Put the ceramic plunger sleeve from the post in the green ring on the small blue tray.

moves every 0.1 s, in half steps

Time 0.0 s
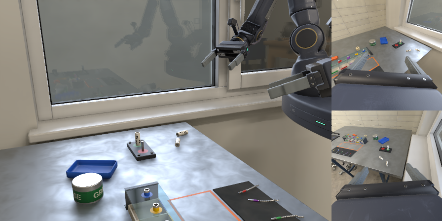C515 R543539530434546441433499574110e617442565 L554536416411536526532510594110e640444401

R502498501 L502498501500500500492
L497500505500502500500
L487504511499506497484
L471510523499514493500
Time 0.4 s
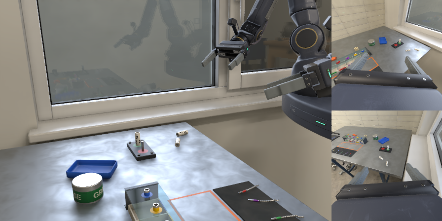C515 R543539530434546441433499574110e617442565 L552537417412537529535510593107e639444401

L452514537499522490477
L436520549496526486500
L426524555495528484492
L421526559494528483500
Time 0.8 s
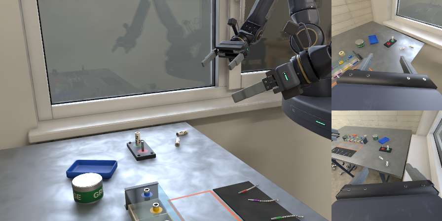C515 R543539530434546441433499574110e617442565 L538541427423547544553508585079e628448397

L418526560494528483492
L421526559493524484500
R503500499 L420526556490520485493
L420528556490518485500
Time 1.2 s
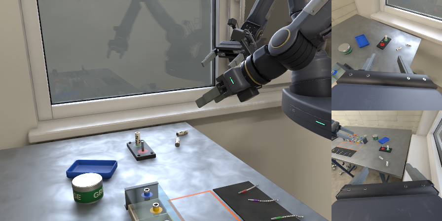C515 R543539530434546441433499574110e617442565 L521547439437558552567506574064e611454396

L421528554490516485492
R502498501 L420530556490514485500
L421530554490510485492
L421532554490508485500
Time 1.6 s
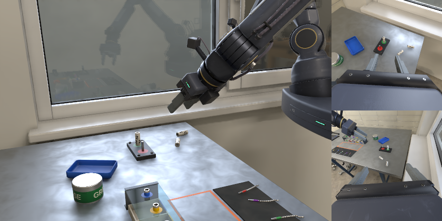C515 R543539530434546441433499574110e617442565 L504554451449568553574503567048e592459409

L422534553489506487492
L423538555487504486500
L427540553489502487500
L433542550490500490500
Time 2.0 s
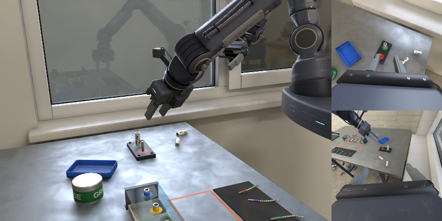C515 R543539531434546441433499574110e617442565 L488562462458577549577500564039e577469428

L445542540490498490500
L463534530492498493500
L480522516496498495500
L492514507
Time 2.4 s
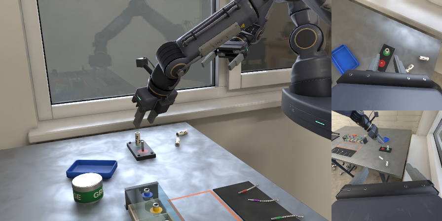C515 R543539531434546441433499574110e617442565 L481569468462581545576500565039e570479439

hold
hold
hold
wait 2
L502496497
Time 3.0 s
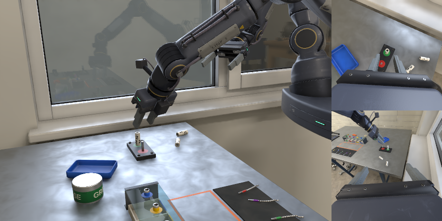C515 R543539531434546441433499574110e617442565 L481569468462581545576500565039e570480439

hold
hold
hold
L500508504
L496520511
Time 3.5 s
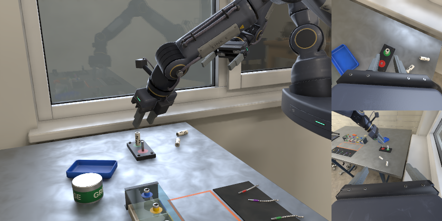C515 R543539530434546441433499574110e617442565 L481570468462581545576500565039e569480439

L488536521
L481544526
L481546526
L484536521499500502488
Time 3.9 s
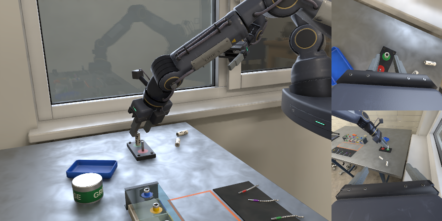C515 R543539531434546441433499574110e617442565 L477578473462581545576500565039e566488443

L490524513
L495514509
hold
hold
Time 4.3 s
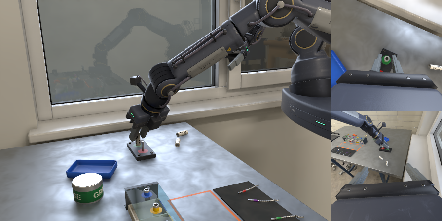C515 R543539531434546441433499574110e617442565 L475582475462581544576500565028e564492444

hold
L501498498500500500472
hold
hold
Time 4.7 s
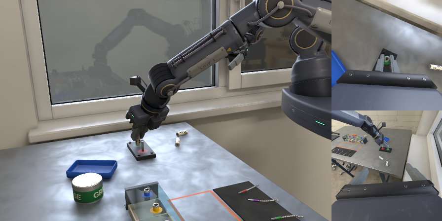C515 R543539531434546441433499574110e617442565 L475582475462581544576500565014e564492444

hold
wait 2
L503486499
L503472499
L503452499
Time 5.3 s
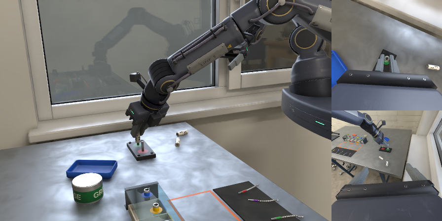C515 R543539531434546441433499574110e617442565 L475579475462581544576500565014e565491444

L501440494
L491440479500492500500
L478448458500484500500
L464464434501474498500
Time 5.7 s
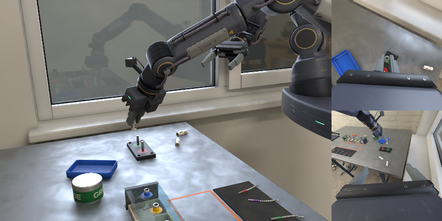C515 R543539531434546441433499574110e617442565 L472568470459581541571500571014e567485444

L454476415502466501500
L452492406502462501500
L448498400499460502500
L449512403500460500500
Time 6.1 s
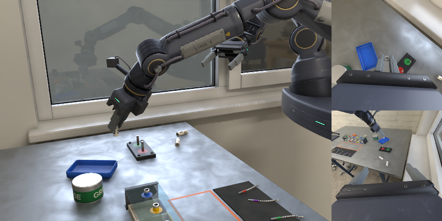C515 R543539530434546441433499574110e617442565 L461566451449581529550500587014e565490441

L454524410499462502500
L466538430499468502500
L476540450499472502500
L488534473500480500500
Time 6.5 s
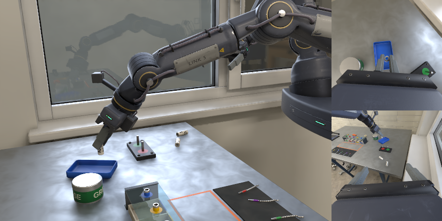C515 R543539530434546441433499574110e617442565 L454574437444581517529500596014e561500438

L496524486500488500500
L500512496
hold
L503498499
hold
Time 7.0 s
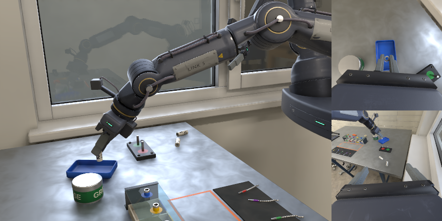C515 R543539530434546441433499574110e617442565 L454577437444581515526500597014e561503439

hold
hold
hold
L503498502
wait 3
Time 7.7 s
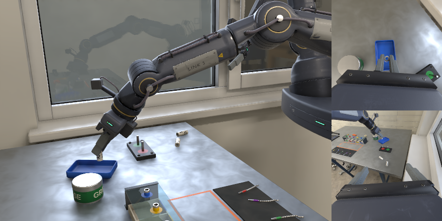C515 R543539530434546441433499574110e617442565 L454577437444581515526500597014e561503439

L503506499
L503516499
L503524499
L503526499
